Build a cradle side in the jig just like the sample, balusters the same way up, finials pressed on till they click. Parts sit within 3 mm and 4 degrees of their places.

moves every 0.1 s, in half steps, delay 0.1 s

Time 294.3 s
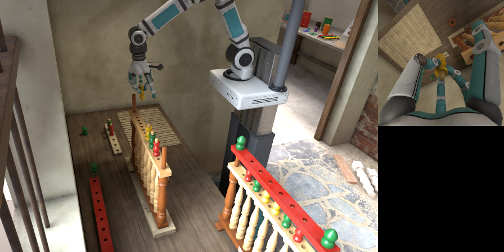C532 R460652576505600502411506454014t500486644i590471645m509512645r490513645l411471645e539536603

R542476405498498504500
R536484399
R528490396496502503500
R522496395496502503500
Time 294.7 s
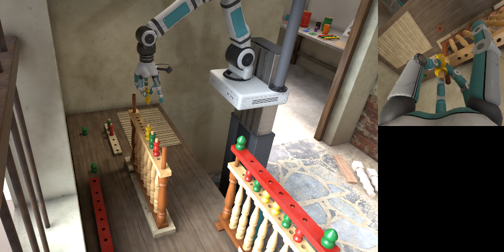C532 R469646555502600501412503453014t500486644i590471645m509512645r490513645l411471645e545535598

R515502396496504503500
R509508395496506503500
R502510394495508502500
R498512399494508504500t500524483r518478481
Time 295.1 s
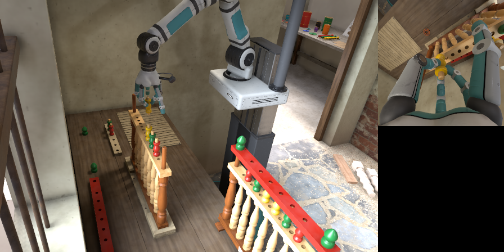C532 R472647531500600500410500456014t500486644i590471645m509512645r490513645l411471645e543538588

R495518420494508504500
R496524445
R497524474497502501500
R500520496
